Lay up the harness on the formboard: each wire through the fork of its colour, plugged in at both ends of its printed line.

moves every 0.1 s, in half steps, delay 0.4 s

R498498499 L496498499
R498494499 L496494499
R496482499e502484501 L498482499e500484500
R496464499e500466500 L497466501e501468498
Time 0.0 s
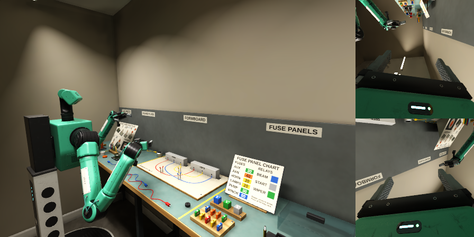C507 R441576540506507600401508506110e387648475 L385549647567508426573474564110e293618686

R496452501e503454499 L496452501e502456501
R496446501e508454496 L496448499e503452503
R498448499e509454499 L498450499e503452503
R498454499e504456499 L498454499e502456501
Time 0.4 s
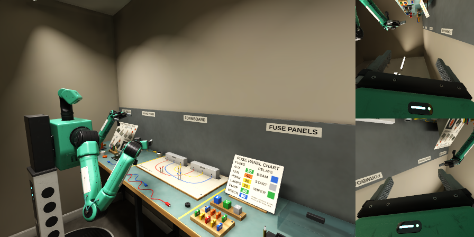C507 R442574540506507600400508506110e387647475 L385546647567508426573475564110e293617687

R498460499e497460501 L496458501e501460498
R496458501e497460501 L496458499e501460498
R496456499e499458502 L496456499e500458500
R496460499e497460503 L496460499e499462497
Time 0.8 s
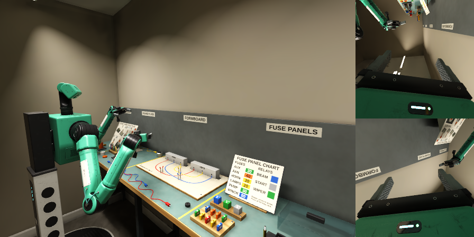C507 R442563540506507600400508506110e388637475 L385536647567508426573475564110e294607687

R498472499e490468505 L496472501e496472494
Le497486497
hold
L498500499
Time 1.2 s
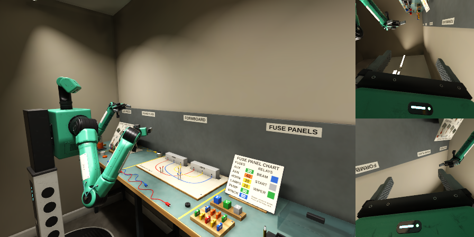C507 R442554540506507600401508506110e388628475 L385527647567508426573475564110e294598687

hold
hold
B500499500
B499494499
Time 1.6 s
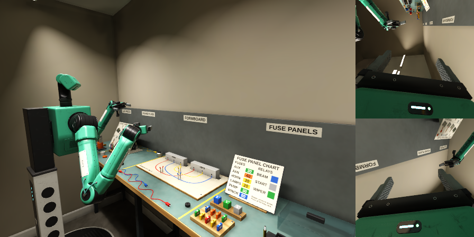C507 R442552540506507600400508506110e387624475 L385525647567508426573475564110e293594686

B496485497
B493474496
B491464494
B489455493
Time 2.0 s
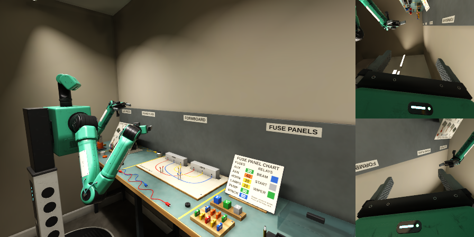C507 R442552540506507600401508506110e387624475 L385525647567507426573475564110e293594686

B486448491
B485443491
R497498497 B484438490
B483435489
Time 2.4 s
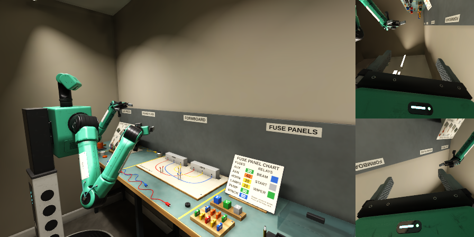C507 R448552528508507599401509507110e392624466 L393524635566507425574475563110e300594678

B483434489
B483434489
B483435489
B484440489
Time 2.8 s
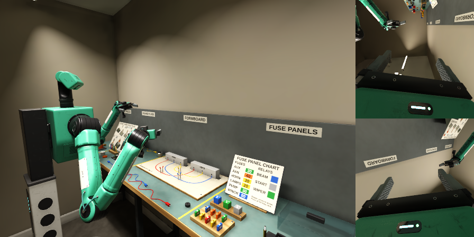C507 R461552502510507599401508510110e403624442 L410525610564507423575475561110e317594657

B486446491
B488453492
B490461493
B492470495
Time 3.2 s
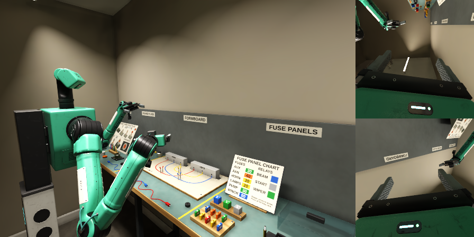C507 R476552472514507599401508513110e415624414 L428524582561508421577475558110e336594632

B495479497
B498489498
hold
hold
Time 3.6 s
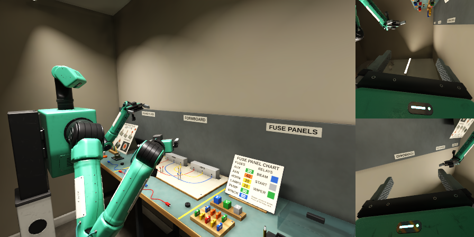C507 R484552451516507598402508515110e423624394 L439524563560508420579475556110e350594613

hold
hold
hold
hold
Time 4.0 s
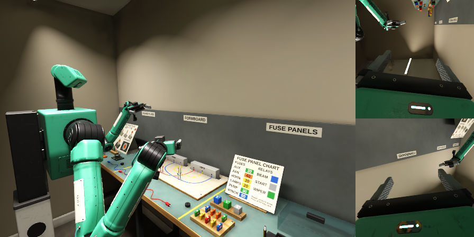C507 R486552447516507598402508516110e425624388 L441525559559508420579475556110e353594608

hold
hold
R492516512492498497494 L489520502509496510494
R490534524485496495487 L480542502520494522487
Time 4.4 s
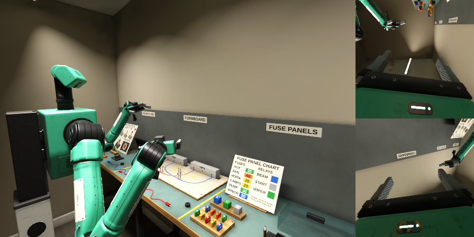C507 R486552447516507598402508516110e425624388 L441524559559508420579475556110e353594608

R486542529483496494500 L474550502527494526500
R486542529482496496494 L473550503527494526494
R488542530480496495500 L475552504527492526500
R488542528481496493493 L477552505524492528493
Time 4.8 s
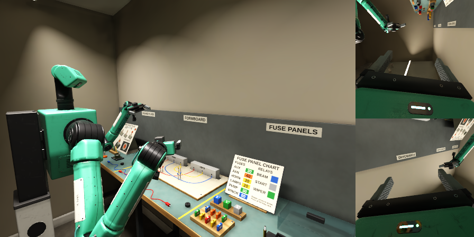C507 R486555449516511598402510515100e425624388 L440528559560514421579476556097e352594609

R488544528481496493500 L475552504526492528500
R488544528482496496494 L473552505527492526494
R488542528482496496500 L473552505527494526500
R488542528481496493493 L473550505526494528493
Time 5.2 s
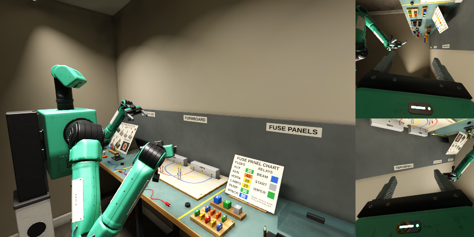C507 R484562455513521597402514510091e422624387 L436537560559537428580480556091e345586616

R488542528481496493500 L473550505526492528500
R489542526483496494494 L473548505525492526494
R489542526482496496500 L473548505525492526500
R487542525480496495494 L473548505526494528493
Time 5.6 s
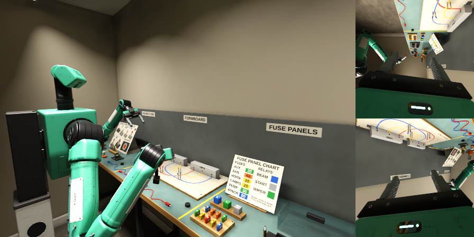C507 R482573462511535593402520505071e420623386 L430550561551564443581487557071e341579620

R487542525479496493500 L473548505526494528500
R490540524479494493494 L473548505527492526494e510470508
R490540522479494495500 L470550507527492526500e501450515
R490542522477496494495 L470550507526494528495e500432519
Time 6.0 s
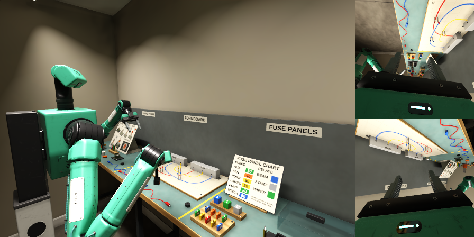C507 R480583468510547588403524499059e419622384 L425561562540582459579492560058e341573623

R488542521477494492500 L470550507524492528500e500432517
R489542519475494491494 L470550508525492526494e507434511
R492542518471494492500 L468552508525492526500e513438506
R492542518469492491496 L468554506525494526496e523442500
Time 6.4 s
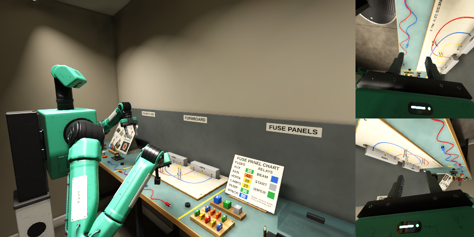C507 R478592473509560580404527491048e422620381 L419572564523595478577496563047e342565625

R493544514467492491500e559476499 L471552505525494526500e530452498
R492542510465492490497e566478504 L473550505522494522500e534462495
R493538508465492490500 L475546506518494521500e533468490
R494534506463492489500 L477544505517494519496e533468490
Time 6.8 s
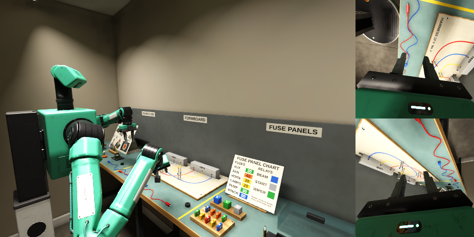C507 R477601478510574567407530481038e429617379 L413584565504600497574498567037e344551628

R495532502463492489500e580464515 L480544504516496516500e533470490
R496528499465492490497e588444509 L480542504514496513500e531476490
R498524495465492490500e594432509 L482540502512496513500e529488491
R498520493465492490500e590434521 L484538503511496512500e527490488
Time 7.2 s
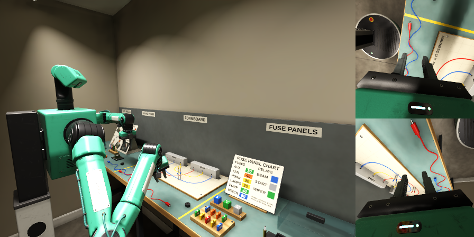C507 R476610480512588547410530467035e442611379 L408595567487598513571500570033e350542627

R499518491465492492500e578448531 L485536501509498510500e527486488
R499518491465492492500e566460542 L485534501508498507500e525494490
R500516489465492492500e558472548 L487534502508498507500
R500514489465492490500e550478551 L486536504507496509500
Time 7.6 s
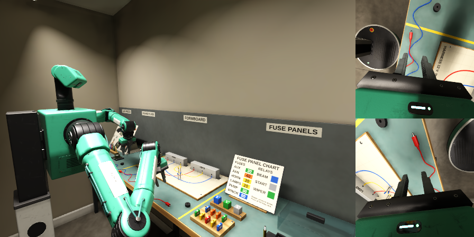C507 R475616481517595526414527456032e460600381 L405603567478595521569500572033e357537625

R499514491465492490500e547478552 L487536502507498509500
R498512493469492491500e554458551 L487532502508498507500
R496512492468492493500e564434552 L487530502508498507500e520508490
R497512490468492493500e566420559 L487530500506498506500e526494486
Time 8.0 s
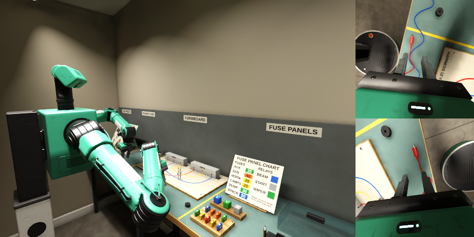C507 R476620479523597502419520445032e475591389 L402611568471592527568500573033e362536622

R499510491468494493500e562420566 L489530500506498506500e529492485
R499510491468494493500e556420577 L487532502508498507500e526506486
R501508492473494493500e542434568 L489526502506498506500
Re519468536
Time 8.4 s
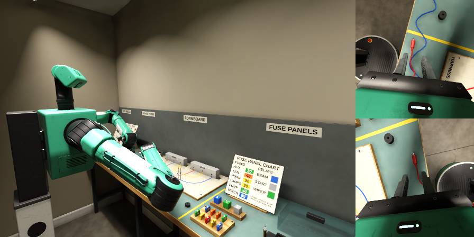C507 R476623478531592478424510435032e486582400 L400619568464587532567500575033e366540621

hold
hold
hold
R498498499 L498500499
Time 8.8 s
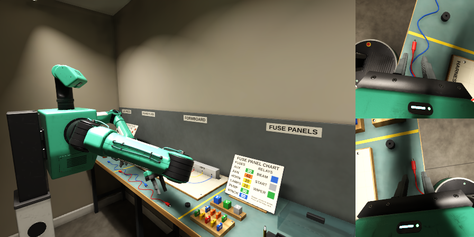C507 R477625476538584461428501431032e498566414 L398625569459584536566500575033e371540618

hold
hold
hold
R504512495498502499500e505488504 L490512503500500500497
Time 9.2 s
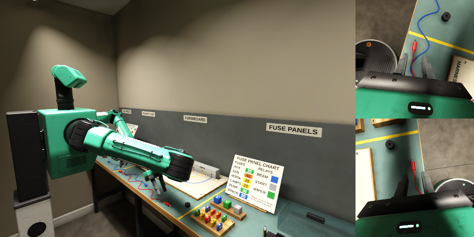C507 R477625476538584461428500431032e498565415 L398625569459584536566500575033e371540618

R510526489498502499496e506478500 L486526510500498500495
R518538485500504500500e506474496 L480538514
R519542481500504500497e503482492 L480542514500498500500
R517538483500504500500 L481540512500498500500
R513528486 L484530509500498500500
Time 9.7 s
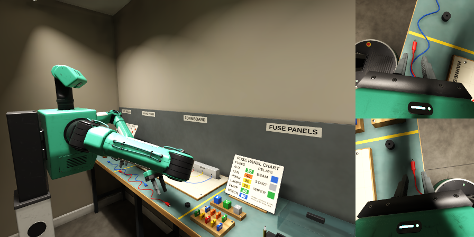C507 R477626476537584460427500431032e498564415 L397626569459584536566500576030e371541618

R507516492 L490516505
L495504502500500500497
L497500501500500500497
hold
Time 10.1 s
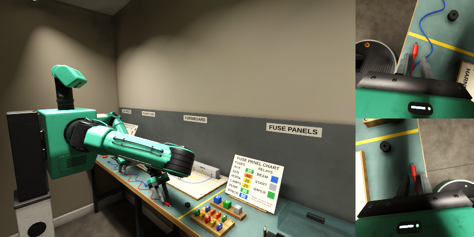C507 R481634473537584459426500433026e499561413 L394634571458584535564500577028e368546619

R498498499
hold
L498498499
hold
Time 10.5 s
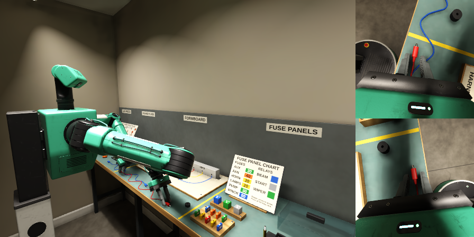C507 R483637471536584459425500433026e498561412 L392637573458584535564500577025e367547619

hold
hold
L498498499
R496496501
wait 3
R499500497 L496500501
R502502494 L492502504
R503504492 L490504505
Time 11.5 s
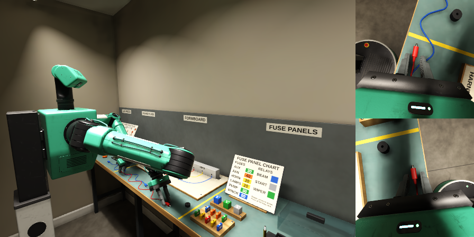C507 R483637471536584459425500433026e498561412 L393637572458584535564500577025e367547619

R503504492 L490504505
R498498499 L498498499
hold
hold
hold
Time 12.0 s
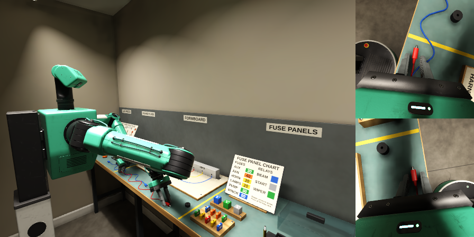C507 R483637470536584459425500433026e498561411 L391638573458584535564500577025e367547620

hold
hold
hold
L496502501
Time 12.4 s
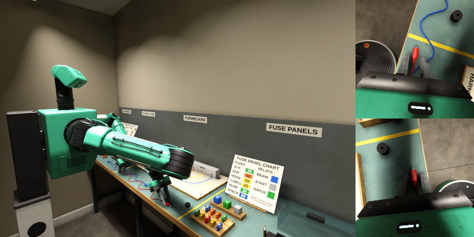C507 R483637470536584459425500433026e498561411 L392637573458584535564500577025e367547620

L492504504
L490506505
L489506507
L489506507
L490504505
L498498499
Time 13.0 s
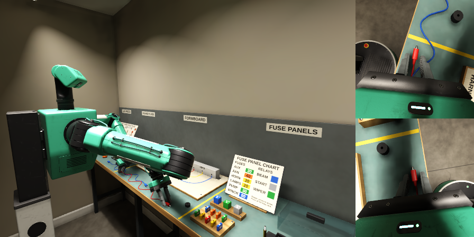C507 R483637470536584459425500433026e498561411 L391638573458584535564500577025e366548620

hold
hold
hold
hold
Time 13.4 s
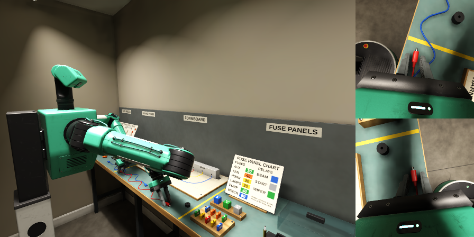C507 R483637470536584459425500433026e498561411 L390639574458584535564500577025e365548621

hold
R498498499500500500474 L498500499500500500475
hold
hold
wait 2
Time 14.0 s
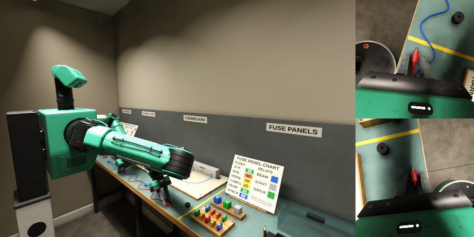C507 R483637470536584459425500433026e498561411 L390639574458584535564500577025e365548621

hold
R499474502500496500500 L497474501501502498500
R502448505500492500500 L497446503
R508422507501488498500 L496418505500504500500
R513406511500484500500 L495404507500508500500
